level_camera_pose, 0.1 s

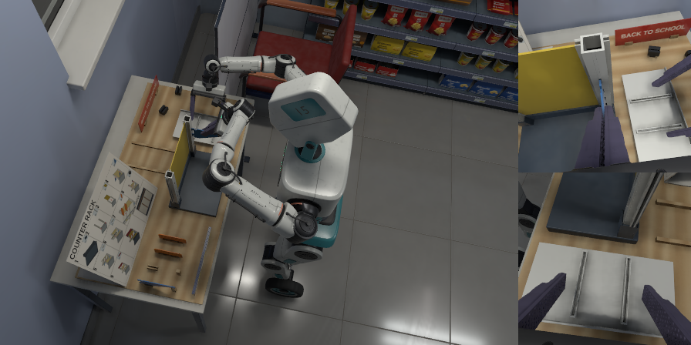R -114 1697 1059, -10 87 -49, -98 0 19, 114. L -106 1556 914, -56 82 11, 19 0 98, 2. Base. Camera 1792, 6 90 43, 100 -7 0
R472924515490587451402500519114 L474889478444582511519500598002 B500500500

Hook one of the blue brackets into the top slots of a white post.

L473889478444582511519500598000
